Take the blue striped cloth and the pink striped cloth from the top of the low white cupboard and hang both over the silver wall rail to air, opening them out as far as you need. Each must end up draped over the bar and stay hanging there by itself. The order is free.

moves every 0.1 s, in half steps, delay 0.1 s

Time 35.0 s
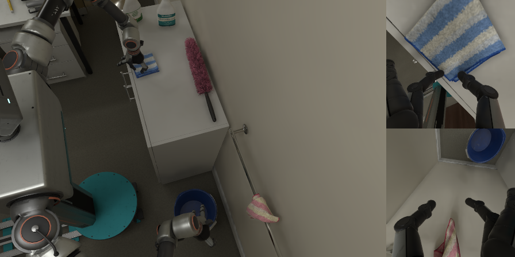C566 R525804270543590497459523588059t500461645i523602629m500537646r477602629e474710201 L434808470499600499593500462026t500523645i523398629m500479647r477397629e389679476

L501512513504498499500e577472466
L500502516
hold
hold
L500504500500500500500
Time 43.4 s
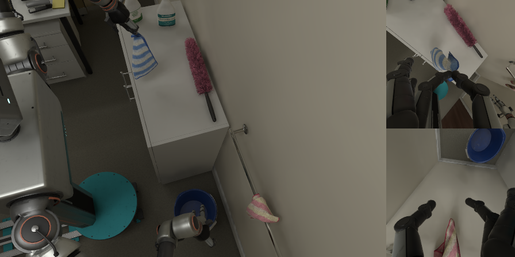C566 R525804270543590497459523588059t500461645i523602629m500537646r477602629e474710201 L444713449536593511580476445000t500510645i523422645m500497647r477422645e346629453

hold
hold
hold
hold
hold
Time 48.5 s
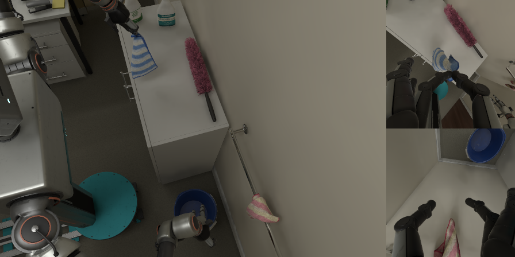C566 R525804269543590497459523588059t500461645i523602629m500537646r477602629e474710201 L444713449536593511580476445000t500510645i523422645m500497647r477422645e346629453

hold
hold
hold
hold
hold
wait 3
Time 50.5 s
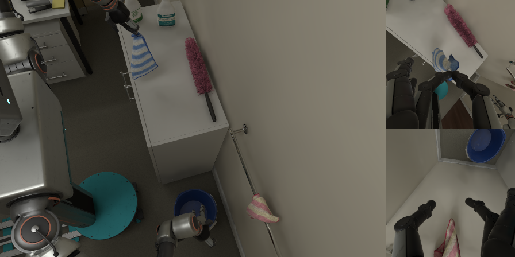C566 R525804269543590497459522588059t500461645i523602629m500537646r477602629e474710201 L444713451535593511580477445000t500510645i523422645m500497647r477422645e347630454

L521524580497498514500
L523524583497496514500
L521524580497496514500
L522522578495496511500
L521522580495496511500
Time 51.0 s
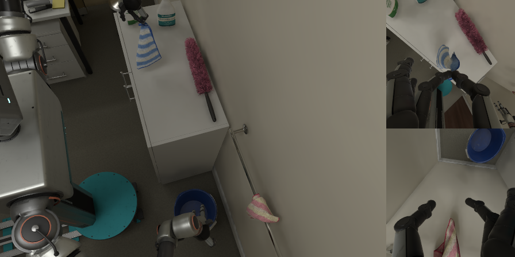C566 R525804270543590497459523588059t500461645i523602629m500537646r477602629e474710201 L449720472522597507584484448000t500510645i523422645m500497647r477422645e357638462

L521526582497496514500
L523526583497498514500
L523524583497498512500
L522528578497496512500
L517540571497496512500
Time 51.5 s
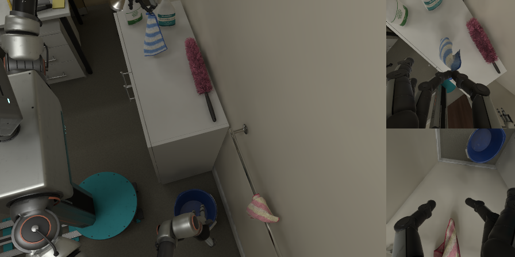C566 R525804270543590497459523588059t500461645i523602629m500537646r477602629e474710201 L455726495510599503587493451000t500510645i523422645m500497647r477422645e373646467

L511554560497498512500
L503570533500498508500
L493580505501498506500
L485580482
L482578469
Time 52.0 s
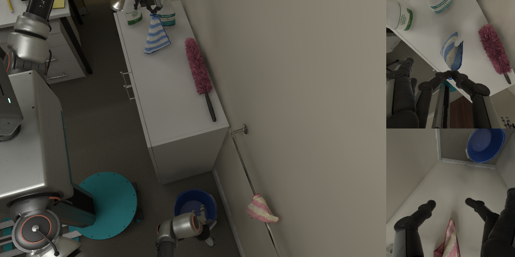C566 R526804270543590497459523588059t500461645i523602629m500537646r477602629e474710201 L457743507500600500589500454000t500510645i523422645m500497646r477422645e387656470

L481578465
L481578465
L481578465
L481576463
L480576463
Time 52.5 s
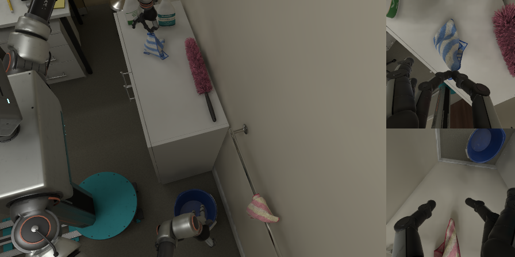C566 R525804270543590497459523588059t500461645i523602629m500537646r477602629e474710201 L452765498500600500589500454000t500510645i523422645m500497646r477422645e387661472

L480574463
L480572463
L480568463
L480560463
L480552463
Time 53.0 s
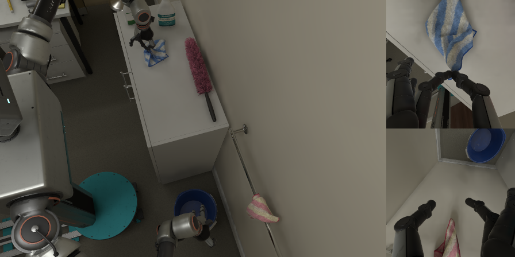C566 R525804269543590497459523588059t500461645i523602629m500537646r477602629e474710201 L446785488500600500589500454000t500510645i523422645m500497646r477422645e390668473

L481548463
L480548461
L478548460
L480546463
L481542465
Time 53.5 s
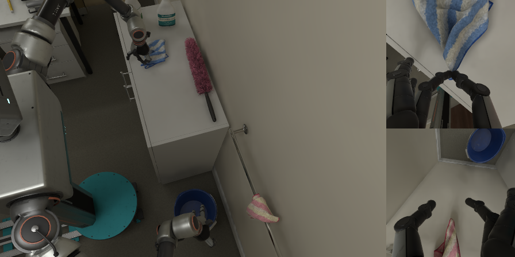C566 R525804269543590497459523588059t500461645i523602629m500537646r477602629e474710201 L441800477500600500589500454000t500510645i523422645m500497646r477422645e395672473

L484534470m500533477
L490520481t500483491i500494497m500524485r500494497
Lt500497497i500483490m500504495r500486492
Lt500507500i500482489m500489500r500481489
Lt500508500m500487500r500485490
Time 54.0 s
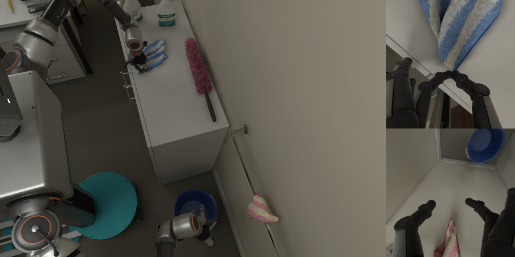C566 R525804269543590497459522588059t500461645i523602629m500537646r477602629e474710201 L437807471500600500589500454000t500510645i523417643m500496646r477417642e399675472

L500500500t500509501i500488491m500486502r500489492
Lt500505500m500493501r500492494
Lt500502500m500498500
L500496500t500503500m500498500
L500476500t500507500m500493500
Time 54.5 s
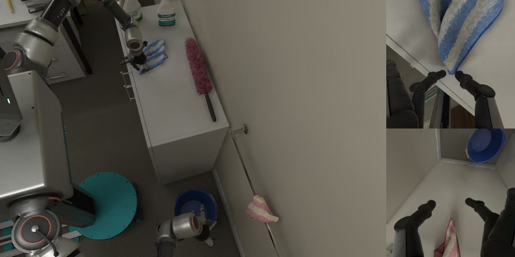C566 R525804269543590497459522588059t500461645i523602629m500537646r477602629e474710201 L437807471500600500589500454017t500518645i523398630m500483647r477398630e399675472

L500456500t500507500
L500450500
L500456500
L500474500e495476495
L500492500
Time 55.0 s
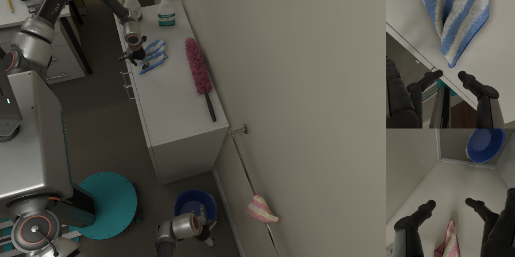C566 R525804269543590497459522588059t500461645i523602629m500537646r477602629e474710201 L437797471500600500589500454030t500524645i523398630m500477647r477397629e395667472

hold
hold
hold
R500510500e500510500 L500510500e498512502
R500526500e500526500 L500526500e498528502
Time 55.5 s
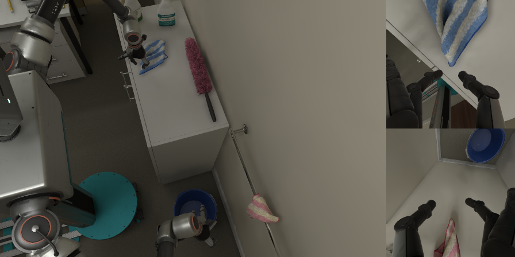C566 R525804270543590497459523588059t500461645i523602629m500537646r477602629e474710201 L437796471500600500589500454031t500525645i523398630m500476647r477397629e395666471

R500538500e500538500 L500538500e500536500
R502538500e500538500 L500538500e500536500
R502528500e500530500 L500528500e498528500
hold
R498500500
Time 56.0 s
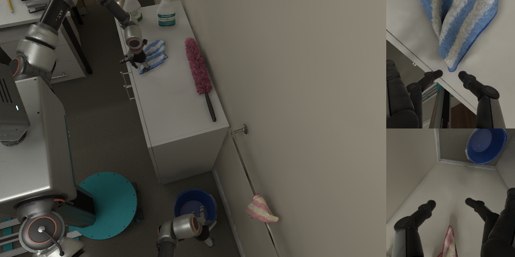C566 R526812270543590497459523588059t500461645i523602629m500537646r477602629e474719201 L437804471500600500589500454031t500525645i523398630m500476647r477397629e395674471

hold
hold
hold
L510508510500502500500
L516516520500506500500
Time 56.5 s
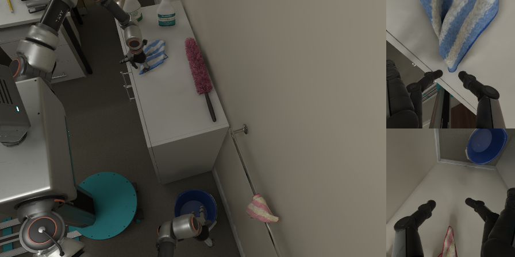C566 R525812270543590497459523588059t500461645i523602629m500537646r477602629e474719201 L437804471500600500589500454031t500525645i523398630m500476647r477397629e395675471

L513520517
L506522510
L503522503500502498500
L500520500
L500512500
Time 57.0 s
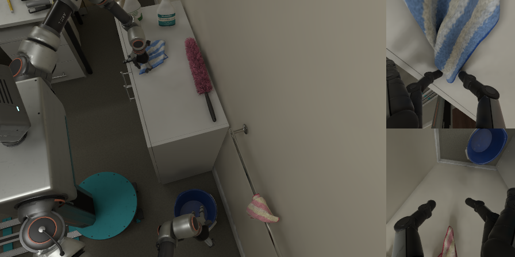C566 R525812270543590497459523588059t500461645i523602629m500537646r477602629e474719201 L440810474500600500587500451031t500525645i523398630m500476647r477397629e396681472

hold
hold
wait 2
L500504500t500498500m500502500
Lt500496500m500504500
hold
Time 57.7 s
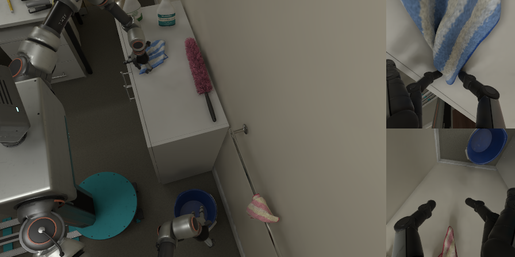C566 R525812269543590497459522588059t500461645i523602629m500537646r477602629e474719201 L440810474500600500587500450030t500524645i523398630m500476646r477397629e396681473

Lt500496500m500504500
L498504502t500496500m500504500
Lt500496500m500504500
Lt500496500m500504500
Lt500496500m500504500
Lt500496500m500504500
Lt500496500m500504500
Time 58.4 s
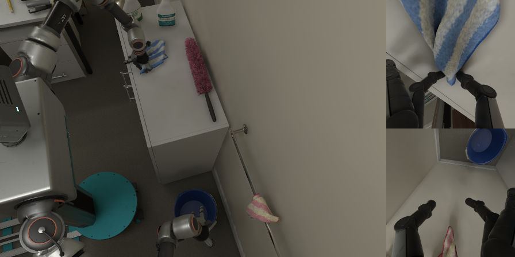C566 R525812269543590497459522588059t500461645i523602629m500537646r477602629e474719201 L440810474501600500587499450018t500519645i523398630m500484646r477397629e396681473

Lt500496500m500504500
Lt500496500m500504500
Lt500495500m500504500
Lm500505500
Lt500495500m500505500
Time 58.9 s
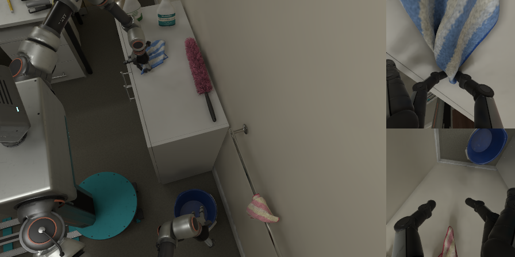C566 R525812269543590497459522588059t500461645i523602629m500537646r477602629e474719201 L440810474501600500587499450009t500515645i523398630m500488647r477397629e396681473

Lt500495500m500505500
L498504502500500502500t500495500m500505500
Lt500494500m500506500
L498506500t500494499m500507499
Lt500493499m500508499
Lt500489495i500501501m500516492r500501501
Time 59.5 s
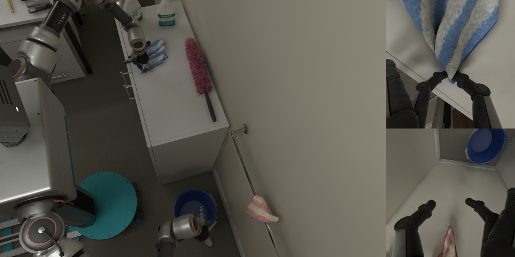C566 R525812269543590497459522588059t500461645i523602629m500537646r477602629e474719201 L440810474500600500587500451003t500512646i523398630m500492648r477397629e396681473

Lt500480490i500504503m500529483r500504503
Lt500473485i500507506m500538474r500507506
Li500507505
Li500506505r500506505
Li500506505r500506505
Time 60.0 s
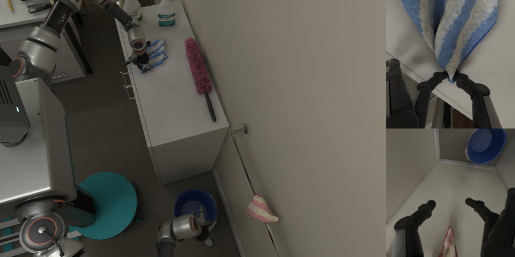C566 R525812269543590497459522588059t500461645i523602629m500537646r477602629e474719201 L440810474500600500587500450000t500511646i523405635m500493647r477403634e396681473

Li500507504r500507505
Li500505504
Li500505503
Li500506503
Li500504502
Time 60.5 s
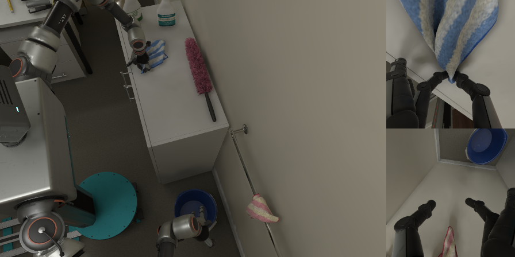C566 R525812269543590497459522588059t500461645i523602629m500537646r477602629e474719201 L440810474501600500587499451000t500511646i523412640m500493647r477413641e396681473

L498502502i500504502
L498480502i500504502
L498454502
L500434500i500504502
L500424500500500498500i500503501
L503410505501500496500
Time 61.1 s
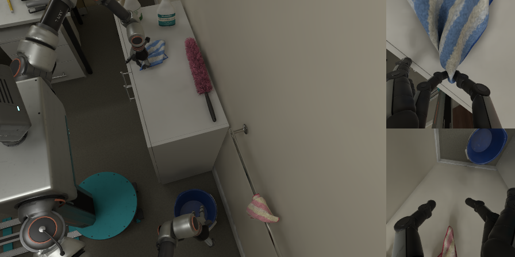C566 R526812270543590497459523588059t500461645i523602629m500537646r477602629e474719201 L440801474500600500587500450000t500511646i523419644m500493647r477414642e392675472

L504398509501500496500i500502501
L504392511501500494500
L504392509501500494500
L506392501503500495500e450442477
L506390491504500493500e453440471
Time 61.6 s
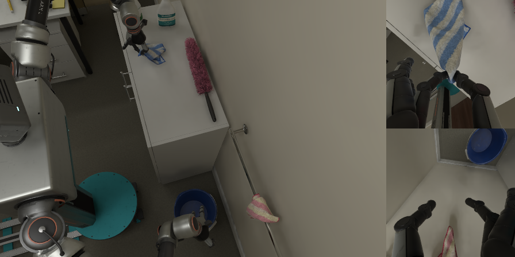C566 R525812270543590497459522588059t500461645i523602629m500537646r477602629e474719201 L441774476506600502587495450000t500511646i523422645m500493647r477414642e376659469

L506392481502500490500e450444468
L504396470503502488500
L505400458505502487500
L505404450505502487500
L503410439505504487500
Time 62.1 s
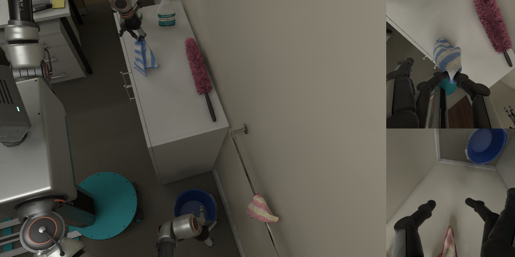C566 R525812270543590497459522588059t500461645i523602629m500537646r477602629e474719201 L443744470517598506585488450000t500511646i523422645m500493647r477414642e362643460

L505416431505504485500e444478473
L505418429504504482500e441498487
L504422435503504484500e449500489
L503438449503502488500e466494486
L504456464502502490500e477500493
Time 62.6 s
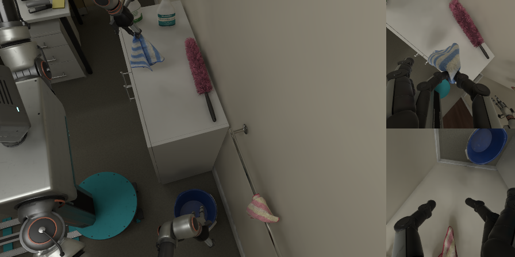C566 R526812269543590497459522588059t500461645i523602629m500537646r477602629e474719201 L444722453531595510582479446000t500511646i523422645m500493647r477414642e348637452

L504478480e487506501
L501496494
L500500500
hold
L500500500
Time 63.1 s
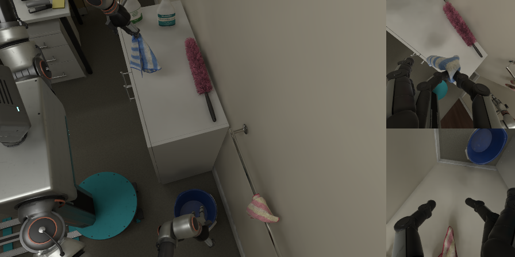C566 R526812270543590497459523588059t500461645i523602629m500537646r477602629e474719201 L444714447536593511580476445000t500511646i523422645m500493647r477413642e344637451

hold
hold
hold
hold
hold
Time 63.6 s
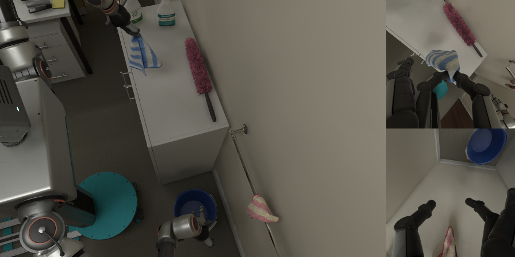C566 R526812270543590497459522588059t500461645i523602629m500537646r477602629e474719201 L445714447536593511580476445000t500511646i523422645m500493647r477413642e344637451

hold
hold
hold
hold
hold
